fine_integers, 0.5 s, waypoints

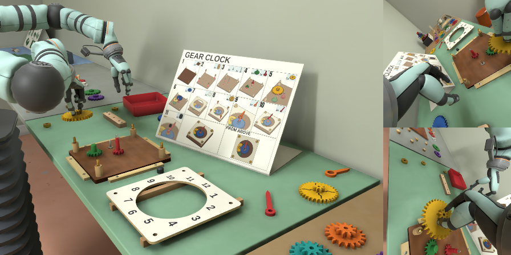R 355 -47 132, 0 0 -100, 59 81 0, 9, tips 13 24 105, 13 55 105, 5 37 57. L 506 41 153, 0 0 -100, -46 89 0, 21, tips 12 -15 104, 13 -62 106, 6 -36 62. Base. Camera 353 -1130 461, 29 89 -36, 95 -32 -2
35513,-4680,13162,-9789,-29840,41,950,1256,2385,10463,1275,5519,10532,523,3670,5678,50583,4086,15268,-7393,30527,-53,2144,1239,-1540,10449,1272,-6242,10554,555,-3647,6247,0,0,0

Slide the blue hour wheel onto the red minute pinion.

41808,-7144,8511,-12919,-28616,59,0,1248,2912,10356,1367,5017,10427,520,3675,5698,56409,7084,12348,-12001,29014,-114,2130,1222,-1554,10449,1311,-6285,10554,555,-3651,6261,5,7,-2
